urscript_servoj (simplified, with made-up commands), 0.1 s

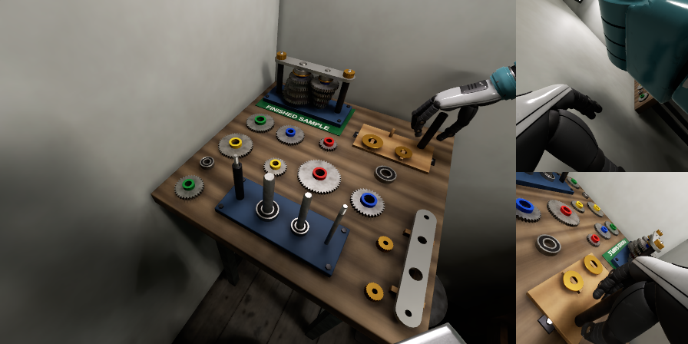R joints 73 78 -60 62 123 -76 -75, 491 -540 54, 3 5 -100, 61 79 6, 34, tips 15 22 124, 24 71 125, 7 72 126. L joints -27 21 118 142 141 -101 -23, 151 360 206, 42 -23 -88, -77 42 -48, 96, tips 15 12 123, 21 -106 124, 4 -106 125. Torso joints 223. Base. Head -16 50. Camera 178 -21 432, 62 -18 -76, -27 -96 0
right: servoj([1.2759, 1.3638, -1.0511, 1.0874, 2.1419, -1.3291, -1.3033])
right: rq_move(163)
right: set_thumb([0.015, 0.022, 0.124])
right: set_index([0.024, 0.071, 0.125])
right: set_middle([0.007, 0.072, 0.126])
left: servoj([-0.4727, 0.3633, 2.0529, 2.4698, 2.4572, -1.7635, -0.3993])
left: rq_move(0)
left: set_thumb([0.015, 0.012, 0.123])
left: set_index([0.021, -0.106, 0.124])
left: set_middle([0.004, -0.106, 0.125])
set_torso([0.223])
set_base([0.000, 0.000, 0.0000])
set_head([-0.2777, 0.8684])

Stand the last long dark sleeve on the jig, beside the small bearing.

right: servoj([1.2761, 1.3658, -1.0506, 1.0945, 2.1406, -1.3260, -1.2978])
right: rq_move(181)
right: set_thumb([0.015, 0.027, 0.124])
right: set_index([0.024, 0.066, 0.125])
right: set_middle([0.007, 0.066, 0.126])
set_base([0.000, 0.000, -0.0001])
